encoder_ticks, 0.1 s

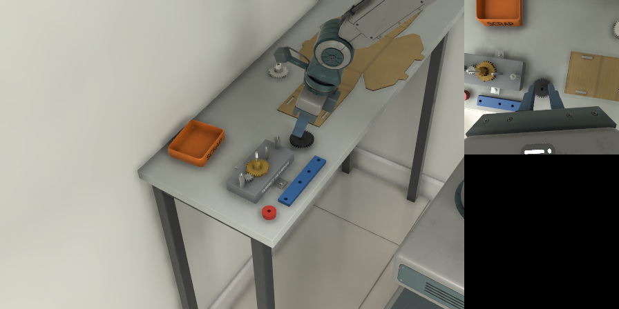R joints 14 6 30 132 -7 26 6, 448 103 52, 28 8 -96, 26 -97 0, 27. Torso joints 371. Camera -96 917 961, 48 -52 -71, -79 -61 -8
2207,2112,2391,3553,1970,2343,2120,27,371

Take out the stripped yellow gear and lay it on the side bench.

2215,2067,2412,3519,2041,2397,2046,27,371
